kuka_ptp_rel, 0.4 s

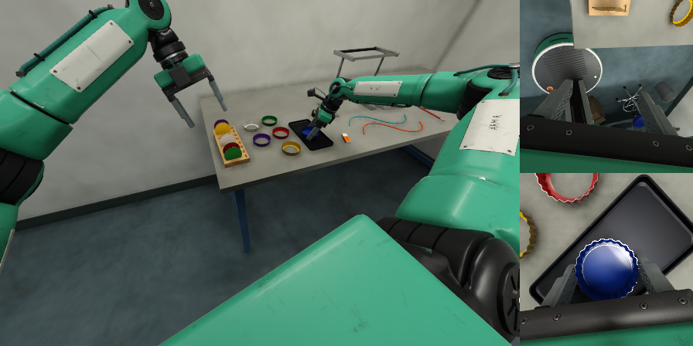R joints -45 109 28 83 -58 58 -50, 596 -577 21, 26 25 -93, 71 -70 1, 79. L joints 96 -1 -67 64 111 -106 57, 559 -132 241, -34 -25 -91, -24 -91 34, 88. Torso joints 475. Camera 124 -43 466, 59 -34 -73, -50 -87 0

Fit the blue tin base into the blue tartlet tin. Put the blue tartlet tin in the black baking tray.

R: PTP_REL {A1 -0.23, A2 0.14, A3 -0.10, A4 -0.17, A5 0.26, A6 -0.22, A7 -0.24}
R: GRIP(75.0)
L: PTP_REL {A1 0.01, A2 -0.04, A3 -0.01, A4 -0.09, A5 -0.01, A6 -0.02, A7 -0.04}
